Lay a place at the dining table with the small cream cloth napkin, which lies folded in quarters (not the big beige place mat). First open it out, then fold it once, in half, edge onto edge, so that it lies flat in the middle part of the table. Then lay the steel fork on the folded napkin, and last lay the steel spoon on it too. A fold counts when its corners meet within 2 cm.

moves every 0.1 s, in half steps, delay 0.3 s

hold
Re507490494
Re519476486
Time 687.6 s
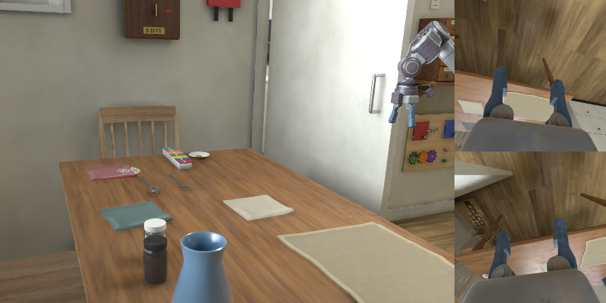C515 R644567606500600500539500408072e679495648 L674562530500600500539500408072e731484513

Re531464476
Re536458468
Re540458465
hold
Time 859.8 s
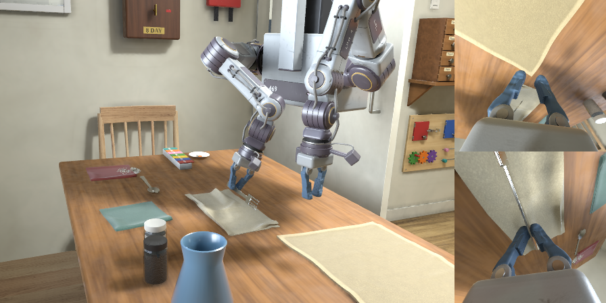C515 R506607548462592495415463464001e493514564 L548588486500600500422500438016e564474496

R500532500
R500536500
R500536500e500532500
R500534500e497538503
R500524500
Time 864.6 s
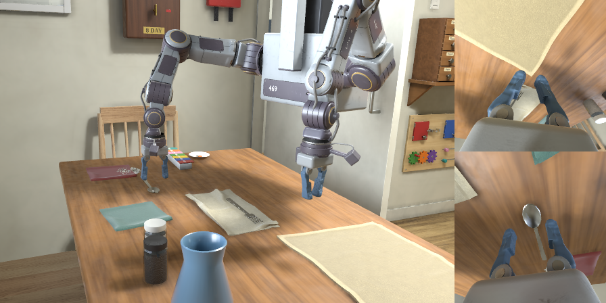C515 R446608571500600500408500461049e458510611 L548588486500600500422500438016e564474496

R500504500
R499518498
R497532497
R497542497
R497544497
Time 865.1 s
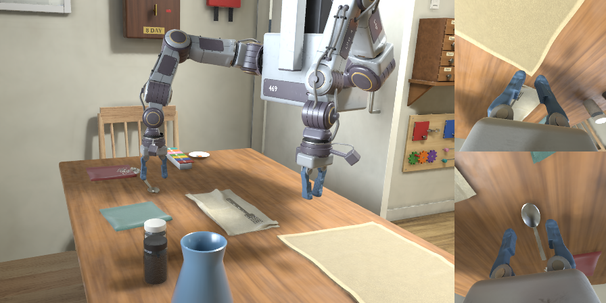C515 R446608571500600500408500461049e458511610 L548588486500600500422500438016e564474496

R498540501
R498536501
R500524500
hold
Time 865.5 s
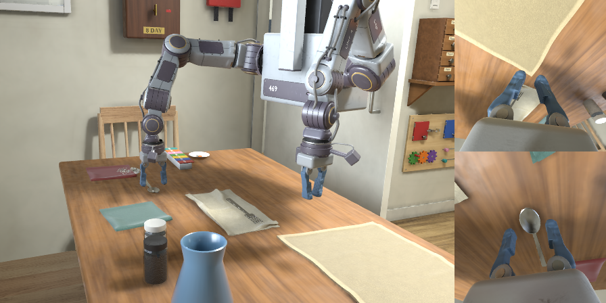C515 R445614571500600500408500461049e458515608 L548588486500600500422500438016e564474496

hold
hold
R500502500500500500490
R500502500500500500490
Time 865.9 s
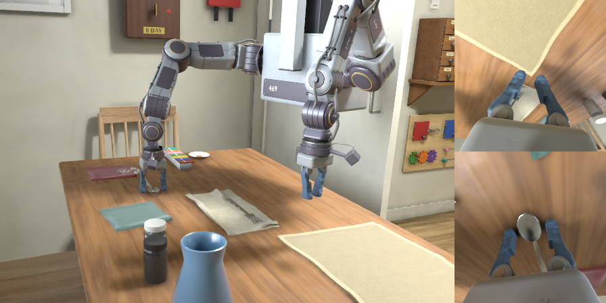C515 R445618571500600500408500461049e458517607 L548588486500600500422500438016e564474496

R500502500500500500490
hold
R501502502500500500490
R500502500500500500490
R500502500500500500490
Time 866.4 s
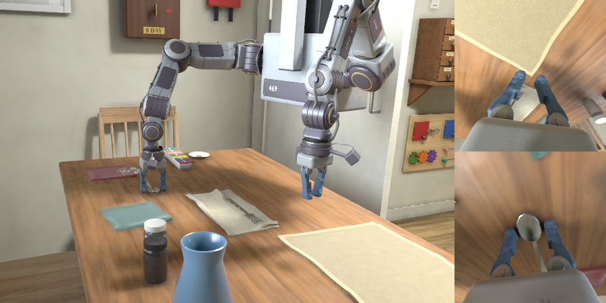C515 R445618571500600500408500461040e458517607 L548588486500600500422500438016e564474496

R500502500500500500490
R500502500500500500490
R500502500500500500490
R500502500500500500490
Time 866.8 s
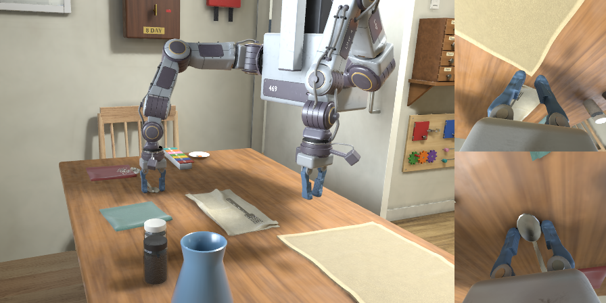C515 R445618571500600500408500461035e458517607 L548588486500600500422500438016e564474496

hold
hold
hold
R500482500
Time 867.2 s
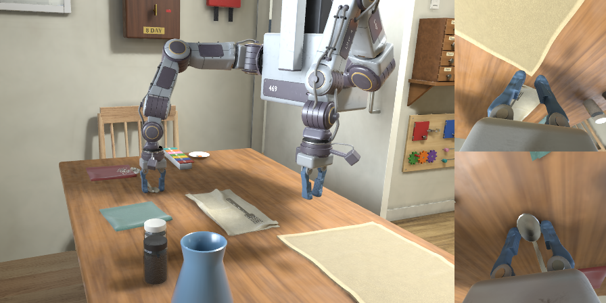C515 R445618571500600500408500461034e458517607 L548588486500600500422500438016e564474496

R502462499
R510442493
R522436481
R546450459
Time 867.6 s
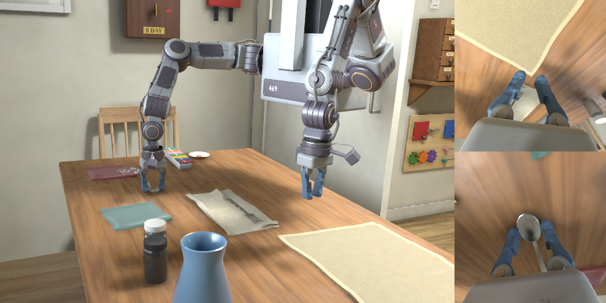C515 R445616571500600500408500461034e458516608 L549588486500600500422500438016e564474496

R568470440
R586488424
R596498417
R600502414
